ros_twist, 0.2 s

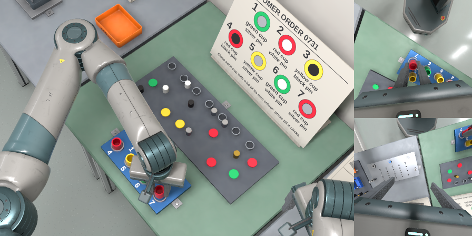R 662 38 216, 0 0 -100, 0 100 0, 128. L 407 283 54, 0 0 -100, -89 45 0, 27. Camera 323 -109 1267, 14 43 -89, 96 -30 1

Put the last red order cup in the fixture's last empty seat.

right_twist: {linear: {x: 0.000, y: 0.000, z: 0.000}, angular: {x: 0.00, y: 0.00, z: 0.00}}
right_gripper: {position: 0.128}
left_twist: {linear: {x: 0.002, y: -0.001, z: -0.008}, angular: {x: 0.00, y: 0.00, z: 0.00}}
left_gripper: {position: 0.017}
